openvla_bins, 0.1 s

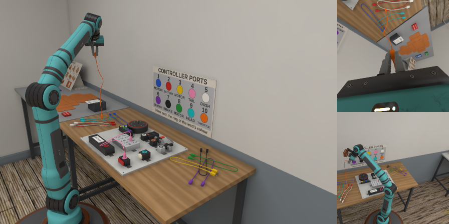R -464 -371 1647, -15 64 75, -96 7 -25, 12. Base. Camera 725, 3 -94 -33

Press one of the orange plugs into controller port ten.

128 128 128 128 128 128 0 128 128 128
